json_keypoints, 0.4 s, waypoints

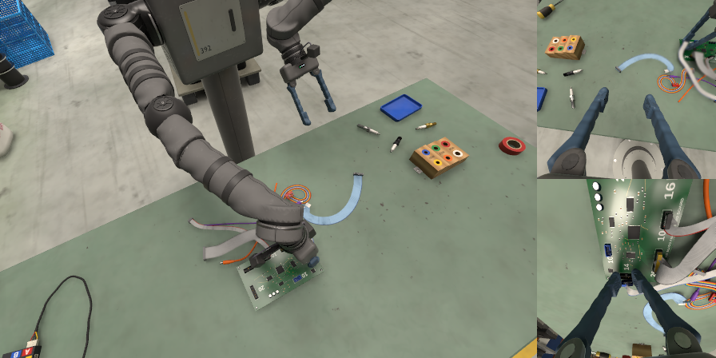R 750 -110 28, 10 23 -97, -99 -9 -13, 21. L 455 133 167, 66 5 -75, -6 -99 -13, 70. Camera 898 -252 692, -51 22 -83, 51 85 -9
{"right": {"points": [737.1, -137.1, 144.5, 769.9, -107.8, 30.9, 729.4, -111.5, 25.7]}, "left": {"points": [375.6, 126.8, 256.4, 452.1, 88.8, 160.9, 457.9, 177.9, 172.4]}}

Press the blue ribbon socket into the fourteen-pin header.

{"right": {"points": [736.1, -135.4, 150.8, 765.9, -107.7, 36.5, 730.7, -111.0, 32.1]}, "left": {"points": [375.6, 126.5, 256.5, 452.1, 88.5, 160.9, 457.9, 177.6, 172.5]}}
